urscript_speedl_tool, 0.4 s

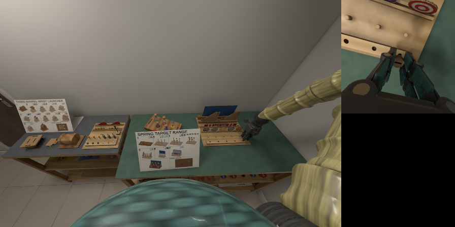R 604 789 511, 0 100 1, 100 0 2, 19. Base. Camera 1665, 0 71 70, 100 0 0

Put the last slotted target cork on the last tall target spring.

speedl(in_tool([0.027, -0.098, -0.083, 0.00, 0.00, 0.10]), a=5)
rq_move(255)
set_base([0.000, 0.000, 0.000])
